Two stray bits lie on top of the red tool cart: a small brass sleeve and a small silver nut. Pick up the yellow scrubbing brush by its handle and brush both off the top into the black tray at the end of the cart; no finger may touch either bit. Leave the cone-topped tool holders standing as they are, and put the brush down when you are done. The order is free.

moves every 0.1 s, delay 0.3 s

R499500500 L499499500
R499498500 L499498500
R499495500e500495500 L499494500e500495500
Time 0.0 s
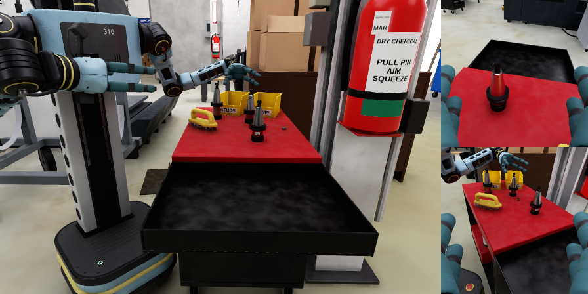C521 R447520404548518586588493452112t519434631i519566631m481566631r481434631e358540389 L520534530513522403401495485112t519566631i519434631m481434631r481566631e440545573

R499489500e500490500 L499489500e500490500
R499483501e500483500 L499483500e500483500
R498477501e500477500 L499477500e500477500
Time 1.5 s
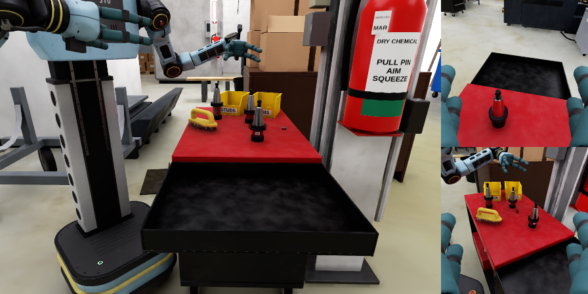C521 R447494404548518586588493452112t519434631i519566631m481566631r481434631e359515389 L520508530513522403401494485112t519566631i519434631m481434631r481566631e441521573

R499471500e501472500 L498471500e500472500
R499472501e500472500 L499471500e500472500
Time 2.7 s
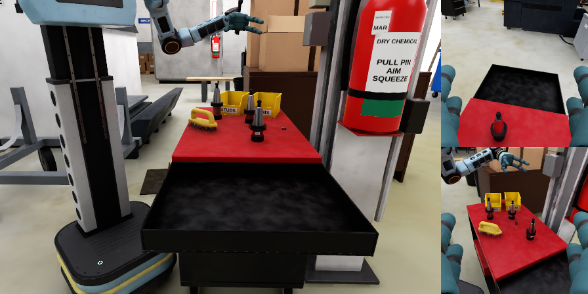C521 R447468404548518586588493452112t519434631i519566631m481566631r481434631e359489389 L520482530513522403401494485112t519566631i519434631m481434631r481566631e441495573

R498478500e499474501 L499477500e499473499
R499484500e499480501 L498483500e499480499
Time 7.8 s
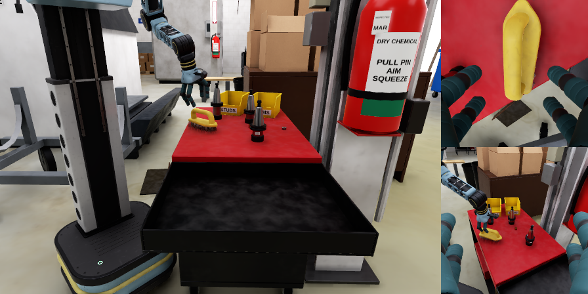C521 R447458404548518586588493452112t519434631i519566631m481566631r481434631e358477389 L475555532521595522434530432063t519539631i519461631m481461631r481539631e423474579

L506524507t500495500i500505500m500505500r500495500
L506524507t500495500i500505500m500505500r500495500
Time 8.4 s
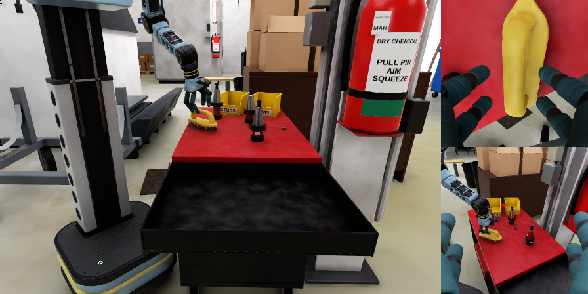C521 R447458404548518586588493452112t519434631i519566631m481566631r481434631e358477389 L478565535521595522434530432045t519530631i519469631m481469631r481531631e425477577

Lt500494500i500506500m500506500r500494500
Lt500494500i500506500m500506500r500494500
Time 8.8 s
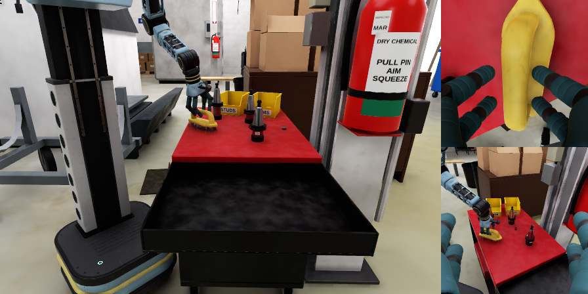C521 R447458404548518586588493452112t519434631i519566631m481566631r481434631e358477389 L479568535521595522434530432032t519523631i519475631m481475631r481525631e425478576

Lt500497500i500506500m500506500r500494500
Lt500500499i500501500m500501500r500497500
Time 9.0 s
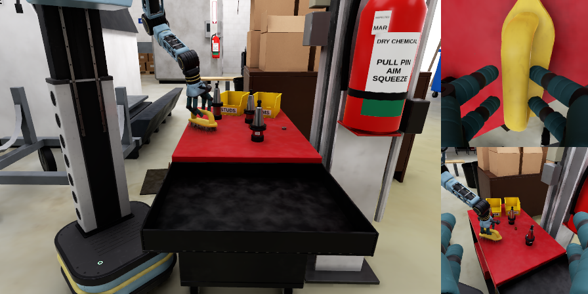C521 R447458404548518586588493452112t519434631i519566631m481566631r481434631e358477389 L479568535521595522434530432026t519520631i519478631m481478631r481522631e425478576

Lt500493497i500510497m500509497r500491497
Lt500487495i500518493m500517493r500483493
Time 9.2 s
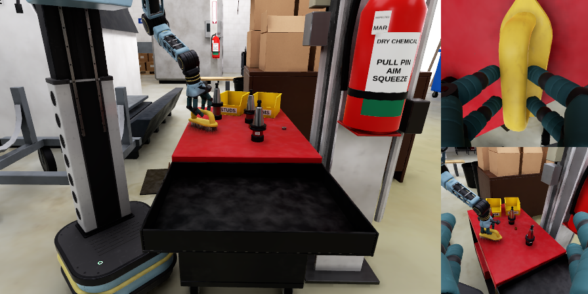C521 R447458404548518586588493452112t519434631i519566631m481566631r481434631e358477389 L479568535521595522434530432023t519518632i519479632m481480632r481520632e425478576

Lt500483493i500524489m500524489r500477489
Lr500478490
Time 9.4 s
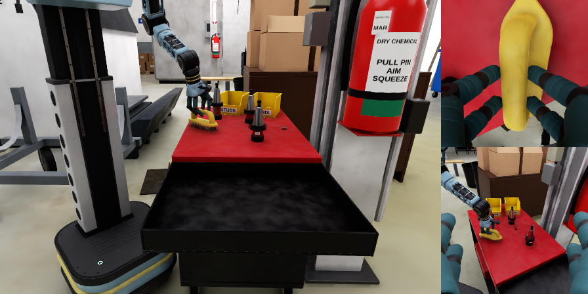C521 R447458404548518586588493452112t519434631i519566631m481566631r481434631e358477389 L479568535521595522434530432023t519519631i519480632m481480632r481519632e425478576

Lt500485494i500523490
hold
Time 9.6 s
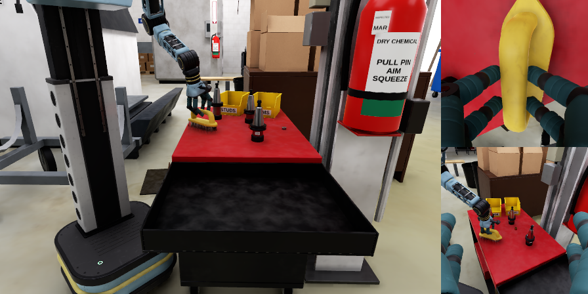C521 R447458404548518586588493452112t519434631i519566631m481566631r481434631e358477389 L479568535521595522434530432020t519517631i519481631m481481631r481517631e425478576

L499498500
L500488500e502494505
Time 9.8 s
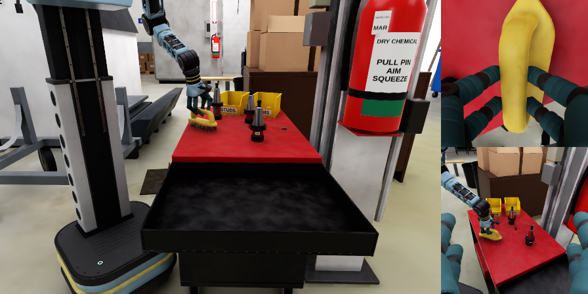C521 R447458404548518586588493452112t519434631i519566631m481566631r481434631e358477389 L479568535521595522434530432019t519516630i519481631m481482631r481517630e425478576

L504479500e504491508
L519474498e514495506
L537476495500501500500
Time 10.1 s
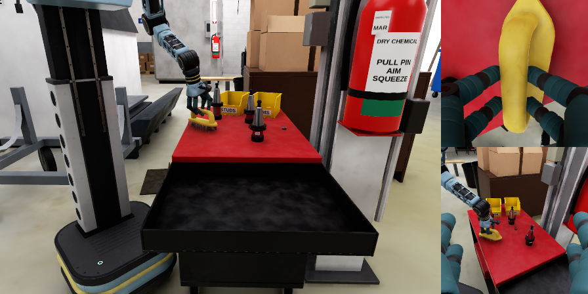C521 R447458404548518586588493452112t519434631i519566631m481566631r481434631e358477389 L479567535521595522434530432019t519516630i519481631m481482631r481517630e425478576

L556483492
L567491491500502500500
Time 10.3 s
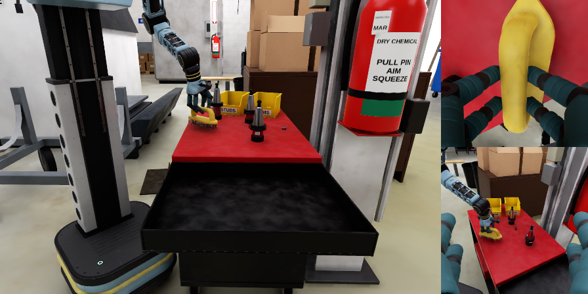C521 R447458404548518586588493452112t519434631i519566631m481566631r481434631e358477389 L480564535521595522434530432019t519516630i519481631m481482631r481517630e426477577

L573496490
L576497490500502499500e552516480
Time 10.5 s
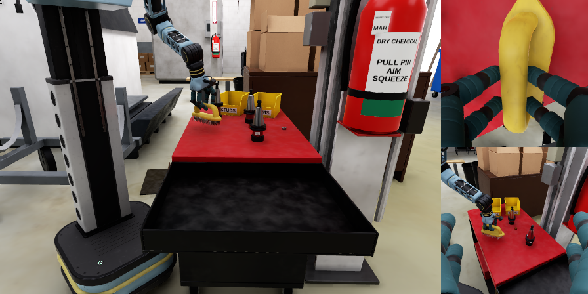C521 R447458404548518586588493452112t519434631i519566631m481566631r481434631e358477389 L487561534521595522433530432019t519516630i519481631m481482631r481517630e431478577

L576497490499502499500e554513478
L576497491499502499500
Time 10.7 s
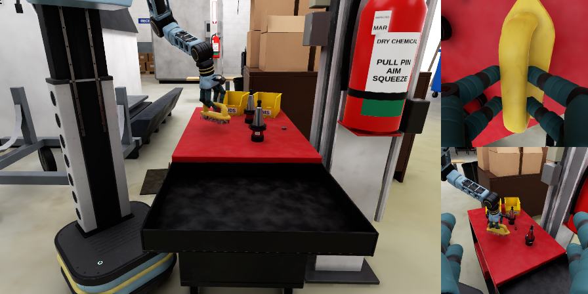C521 R447458404548518586588493452112t519434631i519566631m481566631r481434631e358477389 L498560533521595522432530433019t519516630i519481631m481482631r481517630e438481574

L576498493499502499500
L576498495500503499500
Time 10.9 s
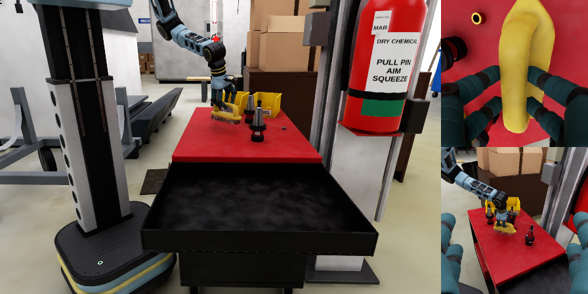C521 R447458404548518586588493452112t519434631i519566631m481566631r481434631e358477389 L510560531521595522432530433019t519516630i519481631m481482631r481517630e446484571

L573498497501507497500
L569499500501512495500
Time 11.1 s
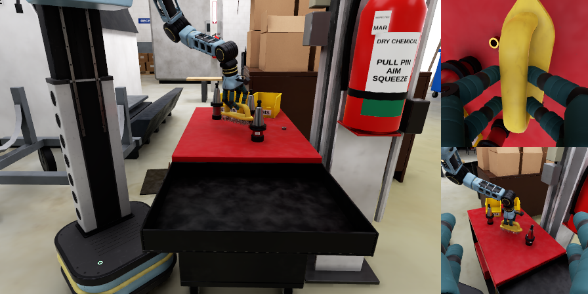C521 R447458404548518586588493452112t519434631i519566631m481566631r481434631e358477389 L522560530521596521431530434019t519516630i519481631m481482631r481517630e455485567

L565499503502517493500
L562500506503521491500
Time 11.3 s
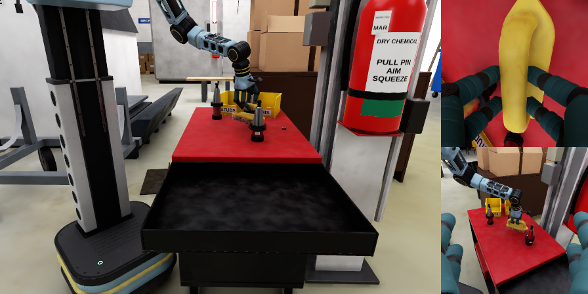C521 R447458404548518586588493452112t519434631i519566631m481566631r481434631e358477389 L533560530522595521430530435019t519516630i519481631m481482631r481517630e462486562

L560501508503523491500
L560501510504524490500
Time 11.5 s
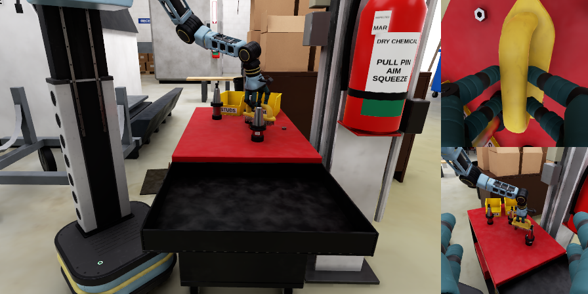C521 R447458404548518586588493452112t519434631i519566631m481566631r481434631e358477389 L544560530525595520426532441019t519516630i519481631m481482631r481517630e468485559

L559502510504525490500
L557502511504524490500
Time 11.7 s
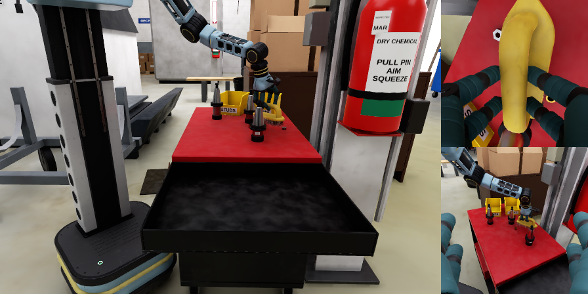C521 R447458404548518586588493452112t519434631i519566631m481566631r481434631e358477389 L554561531532593518421536450019t519516630i519481631m481482631r481517630e472484556

L551501510503522491500
L542500509503518492500
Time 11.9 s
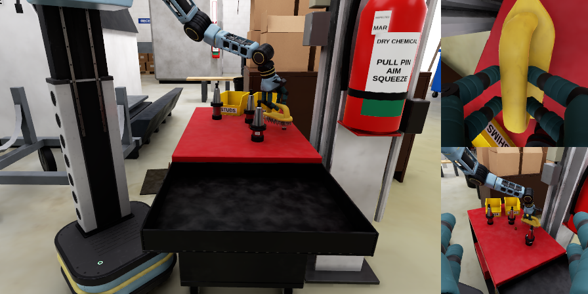C521 R447458404548518586588493452112t519434631i519566631m481566631r481434631e358477389 L563561532538591515417541461019t519516630i519481631m481482631r481517630e476483552

L527499506502512494500
hold
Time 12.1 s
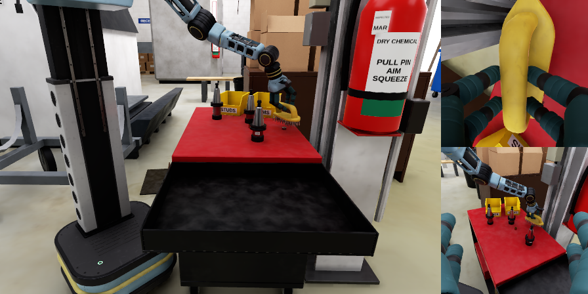C521 R447458404548518586588493452112t519434631i519566631m481566631r481434631e358477389 L572562534543589512415545472019t519516630i519481631m481482631r481517630e481482548

hold
L500499500
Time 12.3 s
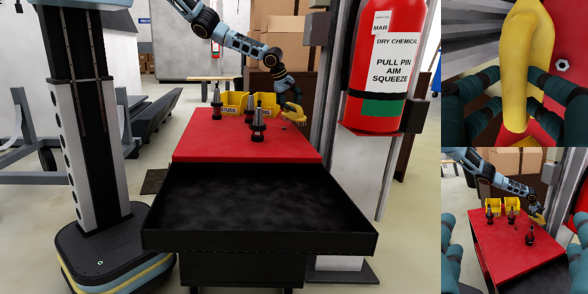C521 R447458404548518586588493452112t519434631i519566631m481566631r481434631e358477389 L578562535547588509415548480019t519516630i519481631m481482631r481517630e484480545

hold
hold
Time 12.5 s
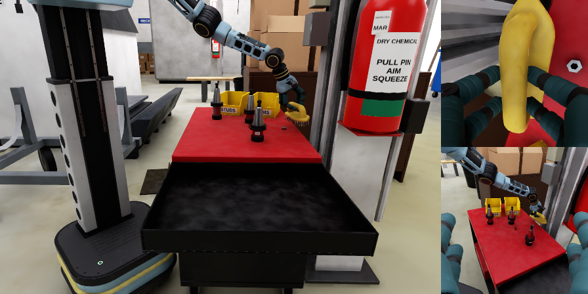C521 R447458404548518586588493452112t519434631i519566631m481566631r481434631e358477389 L579562535548587508415549482019t519516630i519481631m481482631r481517630e484480544

Lt500486495i500524489r500480491
hold
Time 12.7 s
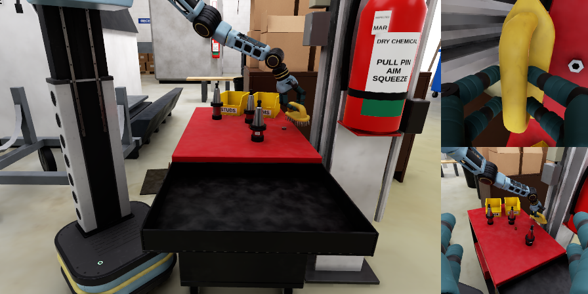C521 R447458404548518586588493452112t519434631i519566631m481566631r481434631e358477389 L579562535549587508415549482019t519516630i519481631m481482631r481517630e484480543

hold
L497498500
L497497499
hold
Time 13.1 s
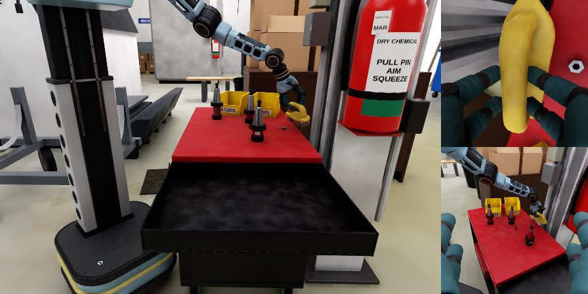C521 R447458404548518586588493452112t519434631i519566631m481566631r481434631e358477389 L579562535549587508415549482019t519516630i519481631m481482631r481517630e484480543

hold
hold
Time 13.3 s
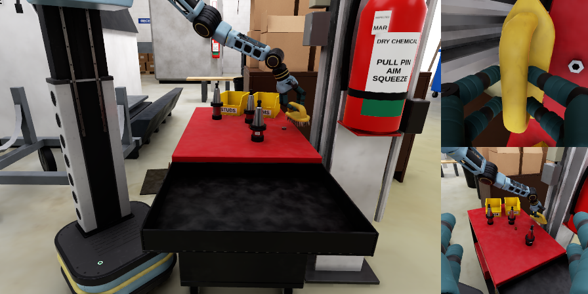C521 R447458404548518586588493452112t519434631i519566631m481566631r481434631e358477389 L579562535549587508415549482019t519516630i519481631m481482631r481517630e484480544

hold
L492508499
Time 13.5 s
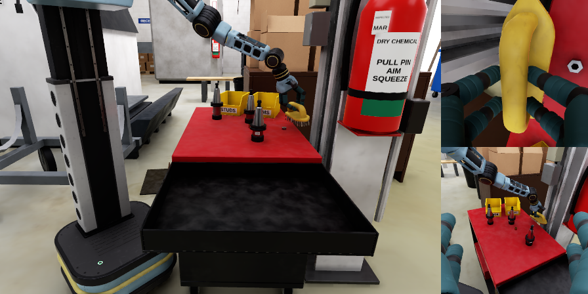C521 R447458404548518586588493452112t519434631i519566631m481566631r481434631e358477389 L579562535549587509415549482019t519516630i519481631m481482631r481517630e484480544

L484515498
L471518497
L459513496500501501500
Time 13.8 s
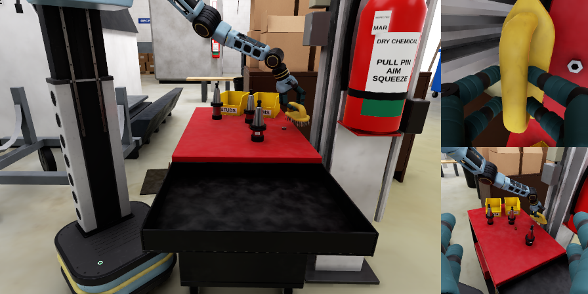C521 R447458404548518586588493452112t519434631i519566631m481566631r481434631e358477389 L579562535549587508415549482019t519516630i519481631m481482631r481517630e484480544

L451508494500501503500
L446503494499501505500e473500538
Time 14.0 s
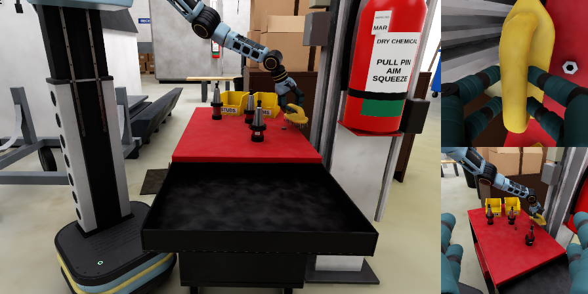C521 R447458404548518586588493452112t519434631i519566631m481566631r481434631e358477389 L576565534549587509415550482019t519516630i519481631m481482631r481517630e482482545

L445501494499500508500
L445500494498500511500
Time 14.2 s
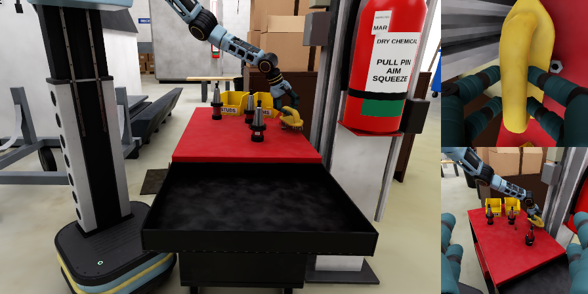C521 R447458404548518586588493452112t519434631i519566631m481566631r481434631e358477389 L569567533548587508415549483019t519516630i519481631m481482631r481517630e477483550

L445500493498500513500
L445500493498500514500
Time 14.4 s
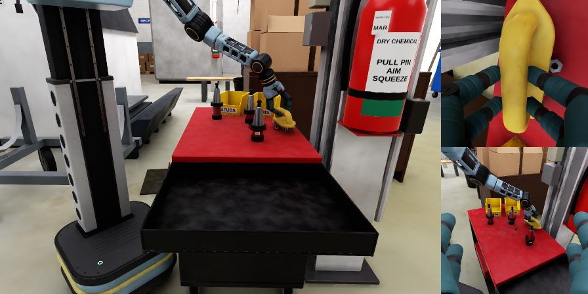C521 R447458404548518586588493452112t519434631i519566631m481566631r481434631e358477389 L561567533546589508413546483019t519516630i519481631m481482631r481517630e473483556

L446500494499500512500
L447500494499499509500
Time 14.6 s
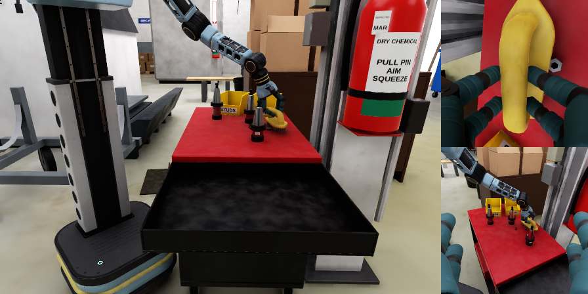C521 R447458404548518586588493452112t519434631i519566631m481566631r481434631e358477389 L553568531540591507410541482019t519516630i519481631m481482631r481517630e470482560

L452500495499494505500
L458499497499488503500
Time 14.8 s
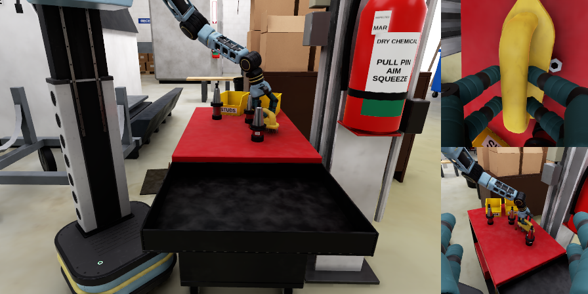C521 R447458404548518586588493452112t519434631i519566631m481566631r481434631e358477389 L544568530534594506408535482019t519516630i519481631m481482631r481517630e468481564

L464499498500481501500
L468499498500477501500
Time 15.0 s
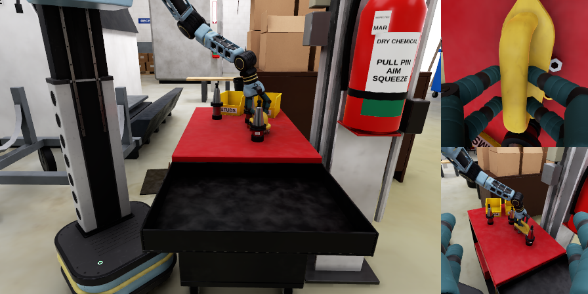C521 R447458404548518586588493452112t519434631i519566631m481566631r481434631e358477389 L537568529531595506407531480019t519516630i519481631m481482631r481517630e464481566

L470499497500475500500
L471499495500474500500
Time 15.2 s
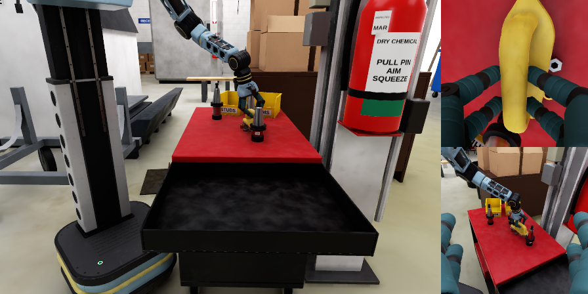C521 R447458404548518586588493452112t519434631i519566631m481566631r481434631e358477389 L531568529529595508409530473019t519516630i519481631m481482631r481517630e461482568

L472499493500474500500
L472499492500473500500e484514489
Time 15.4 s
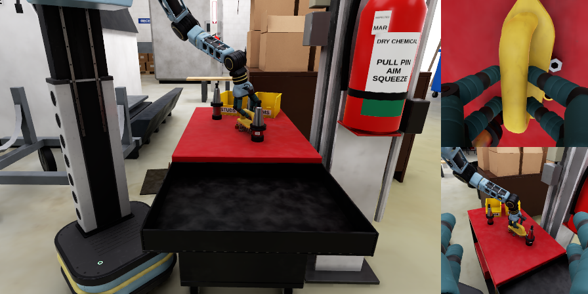C521 R447458404548518586588493452112t519434631i519566631m481566631r481434631e358477389 L526568529528595512413530461019t519516630i519481631m481482631r481517630e458484567

L473499490500473500500e486514487
L473499488500473500500
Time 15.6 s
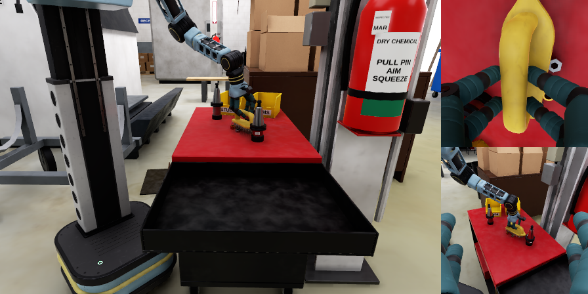C521 R447458404548518586588493452112t519434631i519566631m481566631r481434631e358477389 L522568528526595516419530449019t519516630i519481631m481482631r481517630e454486566

L474499486500474500500
L475499484500474500500
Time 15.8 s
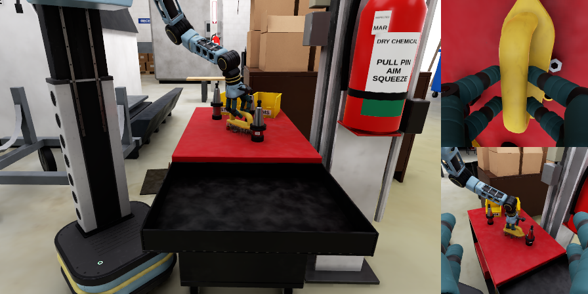C521 R447458404548518586588493452112t519434631i519566631m481566631r481434631e358477389 L518568527523595519427530438019t519516630i519481631m481482631r481517630e452488564

L477499483500474500500
L478499481500473500500
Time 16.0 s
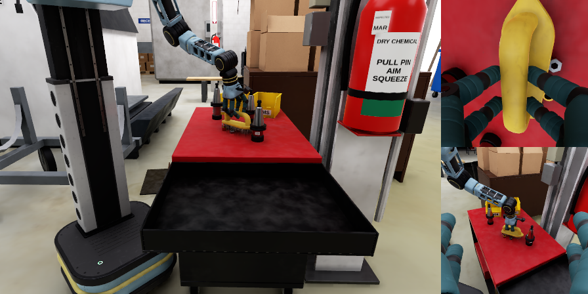C521 R447458404548518586588493452112t519434631i519566631m481566631r481434631e358477389 L514568525520595522437530429019t519516630i519481631m481482631r481517630e450490562

L479499480500473500500
L480499478500474500500
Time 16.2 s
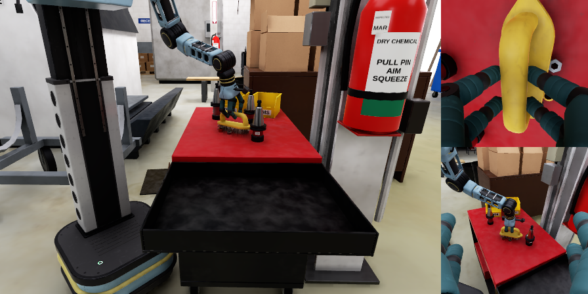C521 R447458404548518586588493452112t519434631i519566631m481566631r481434631e358477389 L510568522517595525447530421019t519516630i519481631m481482631r481517630e447493559

L482499475500477500500
L484499471500482500500
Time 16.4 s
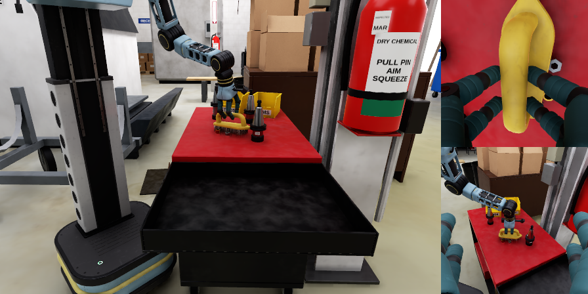C521 R447458404548518586588493452112t519434631i519566631m481566631r481434631e358477389 L507568519513595527459530414019t519516630i519481631m481482631r481517630e446495555

L485500464500488501500e501510472
L485500458
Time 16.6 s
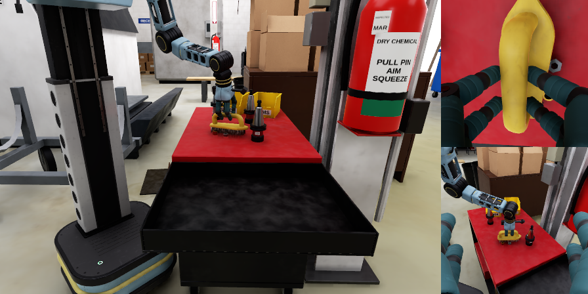C521 R447458404548518586588493452112t519434631i519566631m481566631r481434631e358477389 L504568516510595528471530409019t519516630i519481631m481482631r481517630e444497551

L485499452
L484499449
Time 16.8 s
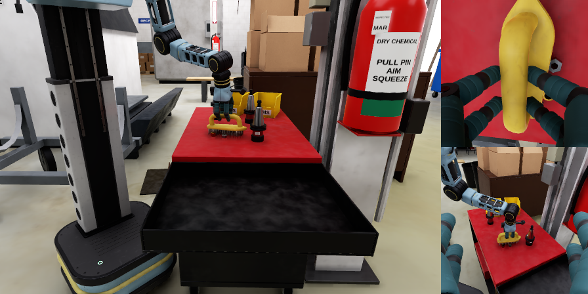C521 R447458404548518586588493452112t519434631i519566631m481566631r481434631e358477389 L502568511507595529479530407019t519516630i519481631m481482631r481517630e444499547

L485499448
L484499448t500487496m500523490
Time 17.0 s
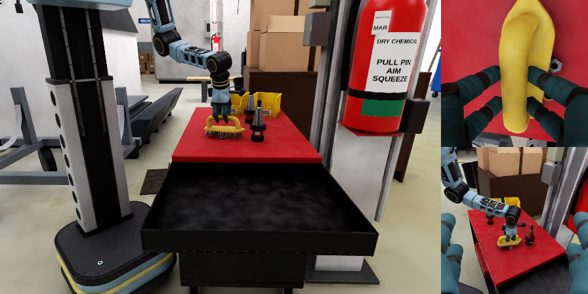C521 R447458404548518586588493452112t519434631i519566631m481566631r481434631e358477389 L500568504506595529480530407019t519516630i519481631m481482631r481517630e444500542

L484499448
L484499449
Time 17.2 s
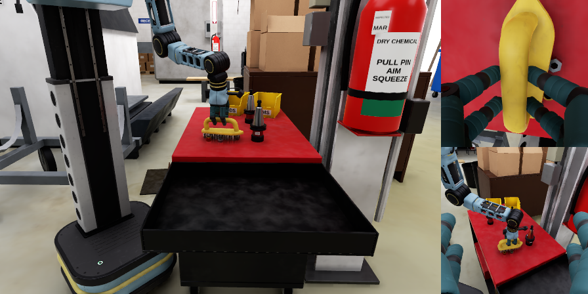C521 R447458404548518586588493452112t519434631i519566631m481566631r481434631e358477389 L498568496506595530481530407019t519516630i519481631m481482631r481517630e445501537

L485499451
L486499454e505499465
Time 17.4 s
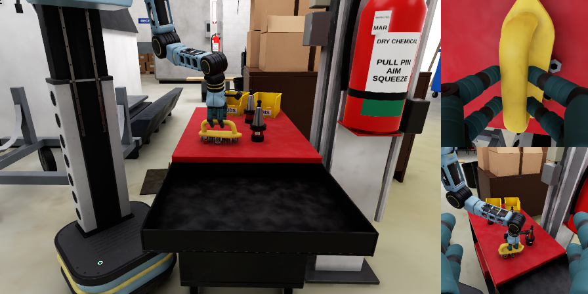C521 R447458404548518586588493452112t519434631i519566631m481566631r481434631e358477389 L496568488506595530481530407019t519517631i519482631m481482631r481517631e445502531

L487499457e505497467
L488499460e505496469
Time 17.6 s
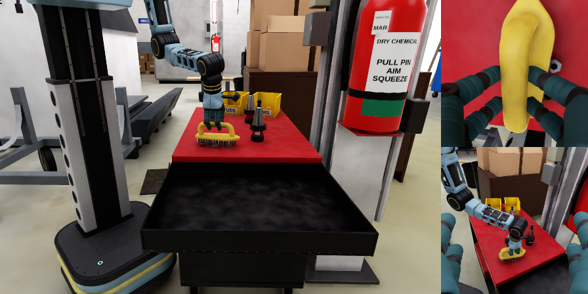C521 R447458404548518586588493452112t519434631i519566631m481566631r481434631e358477389 L493568480506595530481530407019t519517631i519482631m481482631r481517631e445502525

L489499462
L489499464
